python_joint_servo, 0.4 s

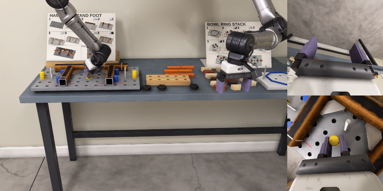R joints -19 70 -76 108 28 -70 33, -120 -474 77, -56 -41 -72, -59 81 0, 24. L joints 35 17 -61 94 38 -97 59, 446 49 179, 0 0 -100, 0 -100 0, 94. Torso joints 612. Base. Camera 1278 -462 593, -88 18 -44, 20 98 0
right.servo_j([-0.340, 1.218, -1.330, 1.880, 0.490, -1.219, 0.579])
right.gripper.move(0.024)
left.servo_j([0.608, 0.301, -1.062, 1.637, 0.671, -1.690, 1.031])
left.gripper.move(0.094)
torso.move(0.612)
base.move(0.000, 0.000, 0.000)

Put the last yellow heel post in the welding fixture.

right.servo_j([-0.331, 1.185, -1.329, 1.829, 0.495, -1.208, 0.561])
right.gripper.move(0.000)
